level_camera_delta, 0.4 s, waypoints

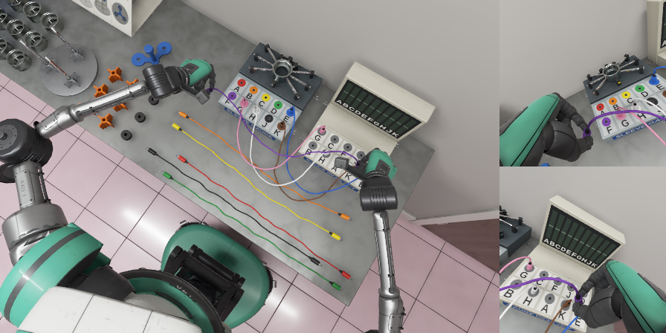R 298 868 195, -11 99 11, 62 -2 78, 2, tips 15 35 124, 16 58 126, 7 45 64, -10 43 57, -22 42 52. L -116 868 422, 15 99 -5, -47 2 -88, 2, tips 15 -34 124, 16 -59 126, 6 -44 66, -10 -42 59, -21 -41 53. Base. Camera 1877, 0 98 22, 100 0 0

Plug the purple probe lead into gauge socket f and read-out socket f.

R516544574522503528499t502512496i502489496m500500499r499501499l500500500 L545547539483498468499t501488496i502511496m500500498r500499498l500499498 B500500500
